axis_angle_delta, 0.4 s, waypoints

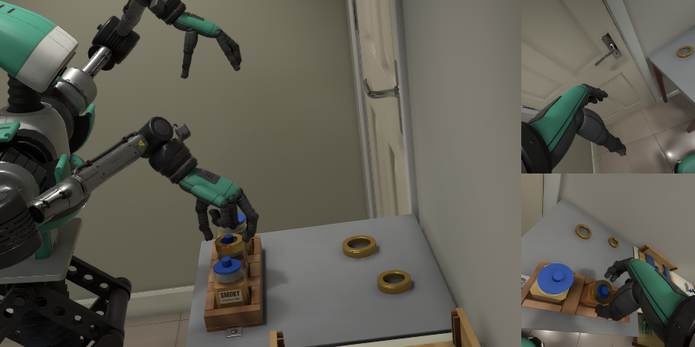R 412 -278 1019, -1 0 -100, 95 -31 -1, 57, tips 15 11 125, 24 82 125, 6 83 125, -10 40 66, -21 39 60. L 424 169 1221, 0 0 -100, -100 0 0, 96, tips 15 12 123, 21 -106 124, 4 -106 125, -13 -107 122, -28 -104 102. Base. Camera 451 -1587 1623, 3 93 -36, 99 -8 -14

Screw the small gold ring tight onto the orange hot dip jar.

right position: 0.2 -0.1 0.0; rotation: 0.01 0.00 1.00 50.9; gripper: 5.7; thumb: 0.0 0.0 0.0; index: 0.0 0.0 0.0; middle: 0.0 0.0 0.0; ring: 0.0 0.0 -0.1; little: 0.0 -0.1 0.0
left position: 0.0 0.0 0.0; rotation: 0.55 0.21 0.81 0.1
base: 0.0 0.0 0.0
